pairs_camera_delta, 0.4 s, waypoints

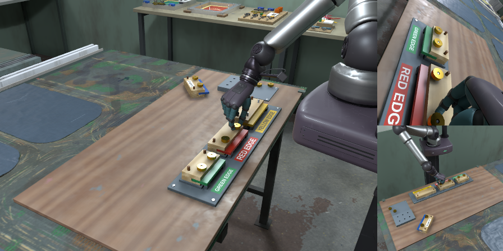R 153 -2 1102, -1 87 50, -76 32 -57, 9, tips 14 30 124, 16 64 125, 7 44 64, -10 42 57, -22 41 51. Base. Camera 602, 1 -87 -50

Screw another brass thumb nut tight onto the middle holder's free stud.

position x=+0 y=+0 z=+0 rotation rx=-0.8 ry=+51.5 rz=+30.3 grip=-9 thumb thumb_x=+4 thumb_y=+18 thumb_z=-5 index index_x=+1 index_y=-16 index_z=-5 middle middle_x=+0 middle_y=+0 middle_z=-1 ring ring_x=+0 ring_y=+0 ring_z=+0 little little_x=+1 little_y=+0 little_z=+0 | base forward=+0 left=+0 turn_left=+0.0
